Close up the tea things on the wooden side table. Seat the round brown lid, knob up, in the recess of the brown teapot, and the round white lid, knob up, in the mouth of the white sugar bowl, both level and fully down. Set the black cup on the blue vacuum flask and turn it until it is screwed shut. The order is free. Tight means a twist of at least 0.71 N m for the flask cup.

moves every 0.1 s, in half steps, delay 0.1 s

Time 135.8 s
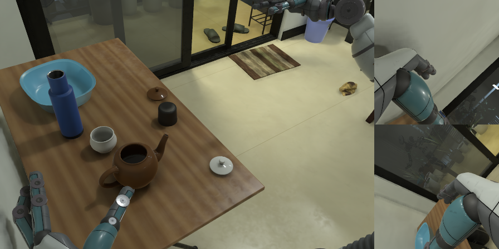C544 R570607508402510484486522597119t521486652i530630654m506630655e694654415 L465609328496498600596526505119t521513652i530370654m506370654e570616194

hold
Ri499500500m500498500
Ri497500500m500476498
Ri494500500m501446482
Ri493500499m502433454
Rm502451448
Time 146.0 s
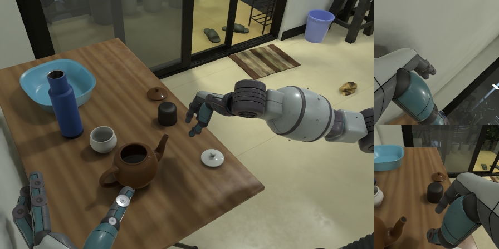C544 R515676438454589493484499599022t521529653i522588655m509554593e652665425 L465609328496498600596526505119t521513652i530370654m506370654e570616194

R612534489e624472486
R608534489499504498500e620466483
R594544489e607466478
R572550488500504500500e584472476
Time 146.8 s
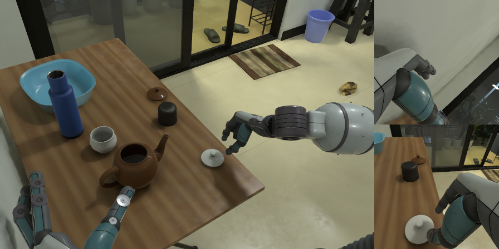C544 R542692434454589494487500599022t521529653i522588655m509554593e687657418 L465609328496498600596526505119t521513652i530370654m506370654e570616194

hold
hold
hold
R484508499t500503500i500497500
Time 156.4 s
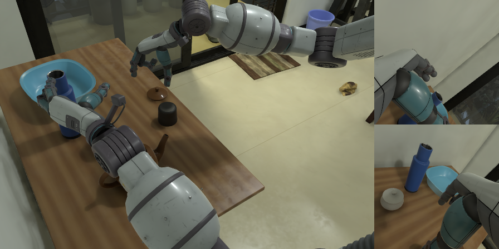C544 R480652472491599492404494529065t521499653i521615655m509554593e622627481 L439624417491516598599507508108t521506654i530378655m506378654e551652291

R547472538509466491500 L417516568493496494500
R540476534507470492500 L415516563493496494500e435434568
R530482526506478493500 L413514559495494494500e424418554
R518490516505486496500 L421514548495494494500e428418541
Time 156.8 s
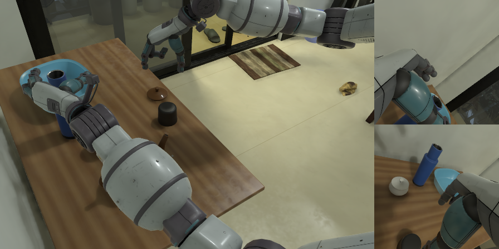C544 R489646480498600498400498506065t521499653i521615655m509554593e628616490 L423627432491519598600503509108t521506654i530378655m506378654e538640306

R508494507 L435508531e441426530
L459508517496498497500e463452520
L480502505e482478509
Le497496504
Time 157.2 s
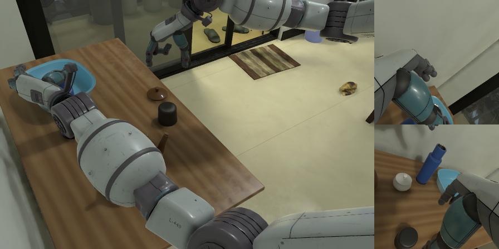C544 R492645482500600500400500499065t521499653i521615655m509554593e630613491 L410629441490522597599500510108t521506654i530378655m506378654e525625313

hold
hold
hold
L497502499
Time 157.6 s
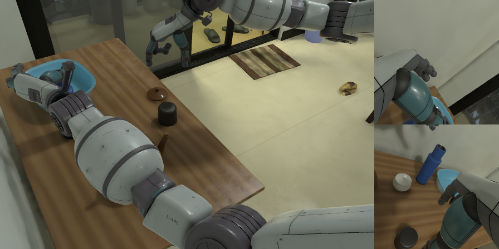C544 R492645482500600500400500499065t521499653i521615655m509554593e629613491 L410629440489522597599500511108t521506654i530378655m506378654e525625313

R500506500 L499508498
R502522499499500498500e502512504 L502528499499500498500e511534510
R504544500498500496500e501528506 L504550498e520568519
R504558500e502542510 L503566501e523592525
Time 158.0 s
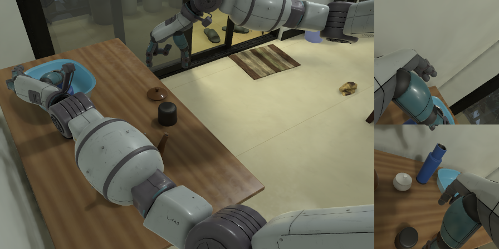C544 R492648482501600500400501499065t521499653i521615655m509554593e630615492 L410633440490523597599499511108t522506654i530378655m506378654e527631315

R501556502e502546510 L498558501e520588524
R500552500e502544508 L499550503e516580524
R502546499e500542509 L500546500e514574520
R500538500e498540510 L500534500e511568519
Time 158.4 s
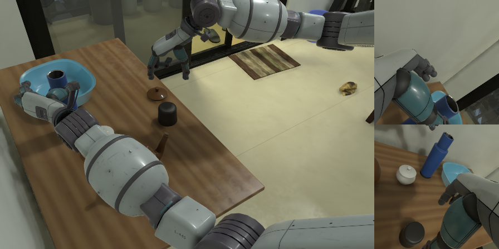C544 R493659482502600499400502499065t521499653i521615655m509554593e630622493 L410645440490523597599499511108t521506654i530378655m506378654e530644318

R498536501e499540507 L500534500e510564517
R498540501e499540507 L500538500e510562517
R498538501e499538507 L498536501e509558518
R498536501e499538507 L498532501e509556518
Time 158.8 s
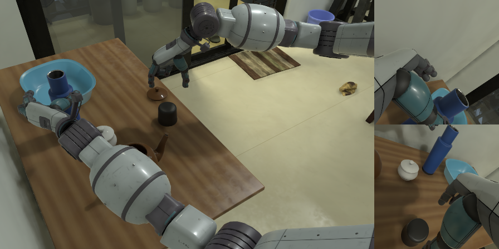C544 R493667482501600499400501499065t521499653i521615655m509554593e630630495 L410653440490523597599499511108t521506654i530378655m506378654e532657321

R500536500e501538506 L498534501e508556516
R498538501501500502500e501538506 L500538500e511556519
R498540501e501538506 L501538502e513554523
R498534501e501534506 L498530501501500502500e511550523
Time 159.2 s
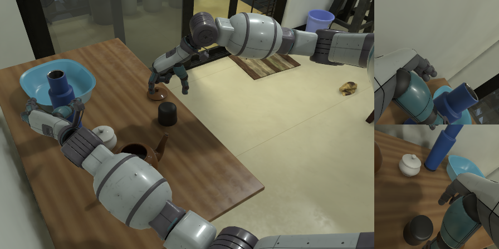C544 R492675482501600500400501499065t521499653i521615655m509554593e630638496 L410660440490523597599499511108t522506654i530378655m506378654e534669325

R498522501e499526507 L498518501e511542523
R498506501e499512507 L498502501e510522522
hold
hold
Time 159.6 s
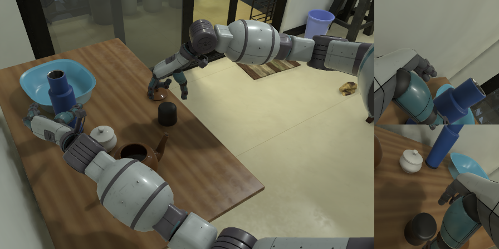C544 R492680482500600500400500499065t521499653i521615655m509554593e630643497 L409664440489523597599500511108t521506654i530378655m506378654e536677329

hold
hold
hold
Ri501501500m499500501
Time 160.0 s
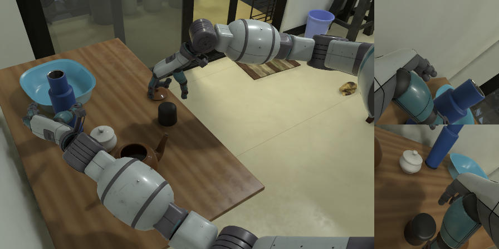C544 R492679482500600500400500499065t521499653i521615655m509554593e630643497 L409664440489523597599500511108t522506654i530378655m506378654e536677330

Rt500497500i503505500m499502514
Rt500492500i507509500m498515539
Rt500489499i508511499m499551556
Rt501490498i508507499m501565546
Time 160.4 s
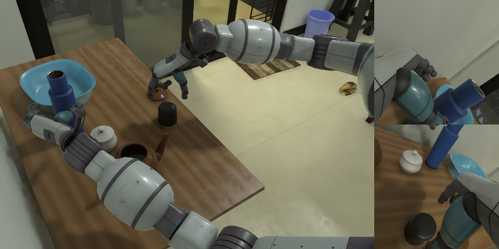C544 R492679482500600500400500499072t521496653i524621655m508556610e630643497 L409664440489523597599500511108t522506654i530378655m506378654e536677330

Ri506505499m502554521
Rm502529502
Rt500499500m501515499
hold
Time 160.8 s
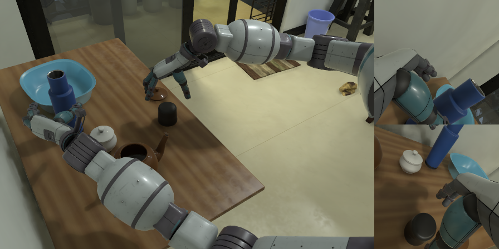C544 R492680482500600500400500499119t522486652i533630654m509621655e630643497 L409664440489523597599500511108t522506654i530378655m506378654e536677330

hold
R496524495501500502500t500506501i500499500m500499500 L494506520498508501500t500501500i500499500m500499500e462480476
R492546493t500505501i500496501m500495500 L488514541498516501500t500499500i500501500m500502500e425454458
R492564493t500505501i500495501 L483522561498518501500t500496500i500504500m500505500e405428463
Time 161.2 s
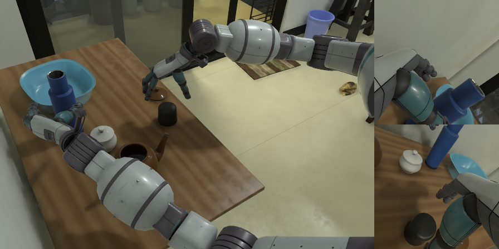C544 R492682481500600500400500499119t522489653i533629654m509629654e630646496 L409664443492523597600501508110t521507654i530377655m506377654e529673326

R495562498t500505500i500494500m500495500 L488530577497514499500e412414487
R500560500t500507500i500495500m500495500 L494526585t500497500i500504500m500505500e430412516
R503548501t500506500i500496500m500495500 L497524583t500497500i500504500m500505500e449416537
R502528499t500506500i500495500m500495500 L499518569t500497500i500504500m500505500e463426544
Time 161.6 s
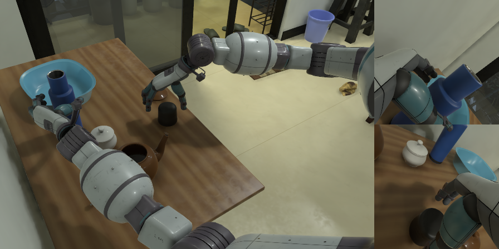C544 R490693481500600500400500499107t522495653i533622655m509623654e630649494 L407669456500524597600500500100t522503654i530382655m506383654e517660325

Rt500507500i500495500m500495500 L498514552t500497500i500504500m500505500e471434538
R500500500t500507500i500495500m500495500 L498510532t500497500i500504500m500505500
Rt500507500i500495500m500495500 L500506524t500497500i500504500m500505500
Rt500506500i500495500m500495500 L505504524500502500500i500504500m500505500e479448517
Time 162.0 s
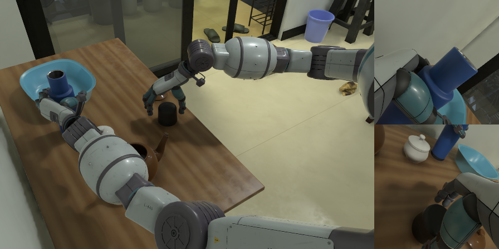C544 R491697481500600500400500499093t522503653i533616655m509617654e630651493 L407672468500524597600500500091t522499654i530387655m506389654e511647332

Rt500506500i500495500m500495500 L500502518t500498500i500504500m500505500e470434512
Rt500505500i500495500m500495500 L492504506498498501500t500497500i500504500m500505500e474444506
Rt500505500i500495500m500495500 L492504497i500504500m500505500
Rt500505500i500495500m500495500 Li500504500m500505500
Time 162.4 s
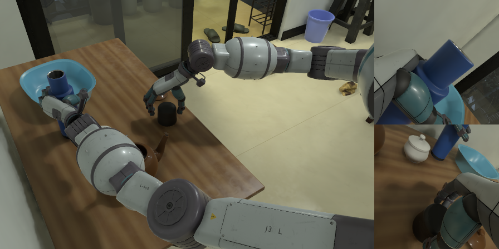C544 R491697481500600500400500499078t522511653i533609655m509610654e630651493 L408672471500524597600501500081t522495654i530392655m506396654e507637335

Rt500505500i500495500m500495500 Lt500497500i500504500m500505500
Ri500495500m500495500 Li500504500m500505500
Rt500504500i500495500m500495500 Lt500497500i500504500m500505500
Rt500499500i501500500m500495500 Lt500497500i500505500m500505500
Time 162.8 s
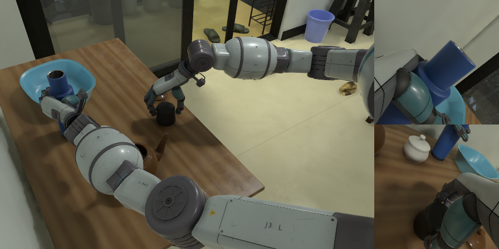C544 R491697481500600500400500499070t522515653i533604655m509605654e630651493 L407673471500524597600501500074t522493654i530397655m506401654e507637335

Rt500502500i500499500m500499500 Lt500497500i500505500m500505500
Rt500514499i500494500m500495499 Lt500497500i500505500m500505500
Rt501525497i499489499m500491498 Lt500496500i500505500m500505500
Rt502528496i499487499m500488498 Li500505500m500505500
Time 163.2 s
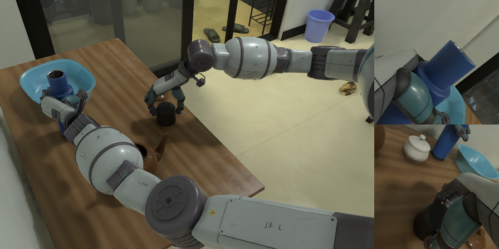C544 R491697481500600500400500499068t522515653i534603655m509603654e630651493 L407673471500524597600501500064t522490654i529402655m506407654e507637335

Rt502528496i499485499m500486498 Lt500501500i500506500m500505500
Li500506500m500505500
Rm500486497 Li500506500m500505500
R500486500500498500500 Li501500500m500505500
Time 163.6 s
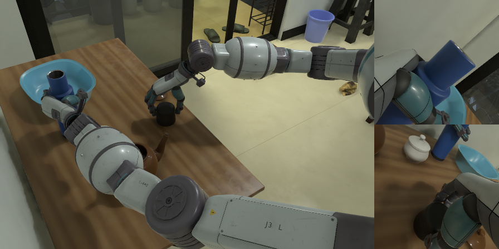C544 R491697481500600500400500499065t521517653i534602655m509602655e630651493 L407673471500524597600501500057t522489654i529409655m506414654e507637335

R498462501500494500500 Lm500505500
R490438498500492500500 Li500498500m500505500
R478424495500490500500 Lm500505500
R460420490500486500500 Lm500505500
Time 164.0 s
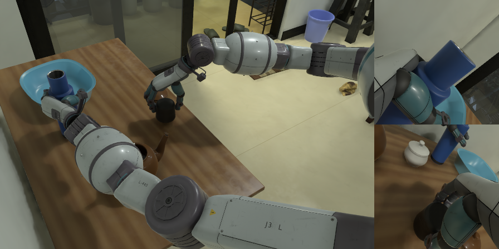C544 R489688481499600500400499495065t521517653i534602655m509602654e627647495 L407673471500524597600501500054t522490654i530409655m506420655e507637335

R440416486500482500500 L498500501m500505500
R427416481497480499500 Lm500505500
R422416480498480501500 Lm500505500
R420416480500482500500 Lm500505500
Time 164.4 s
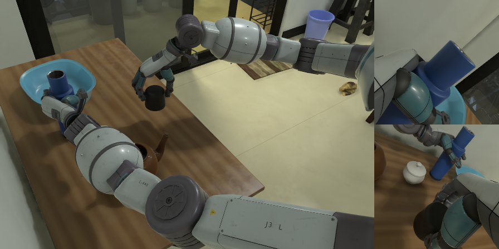C544 R480673478500600500401500485065t521516653i534602655m509602654e615646495 L407672471500524597600500500052t522490654i530409655m506426655e507637335

R422416480500482500500 Lm500505500
R422416480501480502500 Lm500505500
R423418481501480502500 Lm500505500
R423416481501482502500 Lt500485499i500508499m500502498
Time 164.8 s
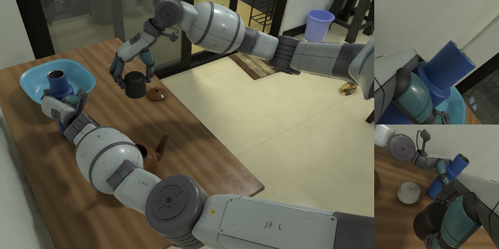C544 R462655474500600500405500470065t521517653i534602655m509602654e587642490 L407673471500524597600501500049t522490654i530409655m506432655e507636335

R421416482501482502500 Lt501474497i500514497m500504496
R422418480500480500500 Lt501468495i500518495m500507495
R422418480500480500500t503528495 Lt501478497m500509496
R417426479501480502500 Lt501479496i500514497m501513495
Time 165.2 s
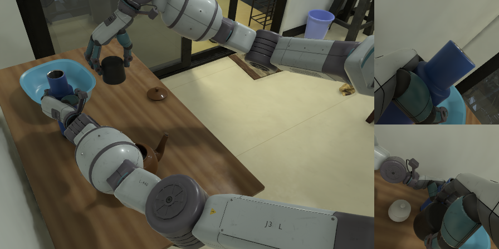C544 R448640470500600500409500459065t521517653i534602655m509602654e571636485 L407672471500524597600501500029t522476652i530419653m506433653e507636335

R412442478501480502500 Lt501481497i500511499m501513496
R409464477501480502500 Lt501480497
R407484476501480502500
R407500476501480502500
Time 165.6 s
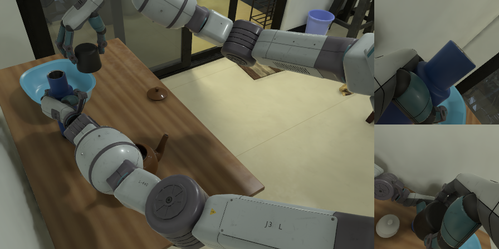C544 R431628466500600499416500446065t522517653i534602655m509602654e550624476 L407673471500524597600501500027t522476652i530422653m507435653e507636335

R408508475501478502500
R419510479501482502500
R433508485501486502500
R459506493503492501500
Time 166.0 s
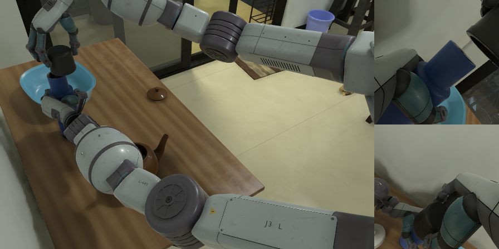C544 R413628461500600499425499434065t522517653i534602655m509602654e533611461 L407673471500524597600501500027t522476652i530421653m507435653e507636335

R481504498
hold
R501502502501500502500 L501500502
hold
